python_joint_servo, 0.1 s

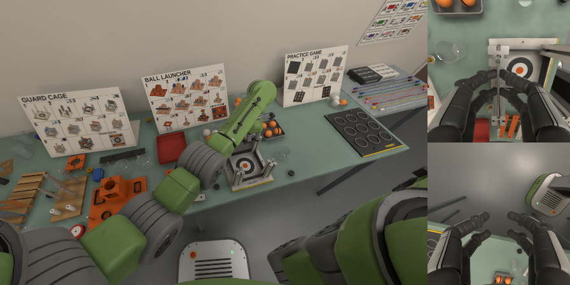R joints 70 -7 97 26 114 155 -75, 228 -613 190, 0 0 -100, -47 88 0, 29, tips 19 -23 146, 18 23 147, -18 23 147, -18 -23 147. L joints -40 44 34 24 45 -127 95, 540 -188 134, 1 0 -100, -98 -18 -1, 0, tips 18 6 146, 18 -8 146, -18 -8 146, -18 7 146. Torso joints 710. Base. Camera 105 -8 727, 58 -4 -81, -6 -100 0
right.servo_j([1.230, -0.121, 1.688, 0.448, 1.989, 2.705, -1.301])
right.gripper.move(0.029)
right.move_thumb(0.019, -0.023, 0.146)
right.move_index(0.018, 0.023, 0.147)
right.move_middle(-0.018, 0.023, 0.147)
right.move_ring(-0.018, -0.023, 0.147)
left.servo_j([-0.701, 0.776, 0.587, 0.424, 0.780, -2.219, 1.666])
left.gripper.move(0.000)
left.move_thumb(0.018, 0.006, 0.146)
left.move_index(0.018, -0.008, 0.146)
left.move_middle(-0.018, -0.008, 0.146)
left.move_ring(-0.018, 0.007, 0.146)
torso.move(0.710)
base.move(0.000, 0.000, 0.000)

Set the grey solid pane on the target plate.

right.servo_j([1.230, -0.119, 1.687, 0.447, 1.989, 2.705, -1.301])
right.gripper.move(0.030)
right.move_thumb(0.018, -0.023, 0.147)
right.move_middle(-0.018, 0.023, 0.146)
left.servo_j([-0.701, 0.779, 0.582, 0.422, 0.779, -2.216, 1.664])
left.move_thumb(0.018, 0.007, 0.146)
left.move_index(0.018, -0.009, 0.146)
left.move_ring(-0.018, 0.007, 0.145)
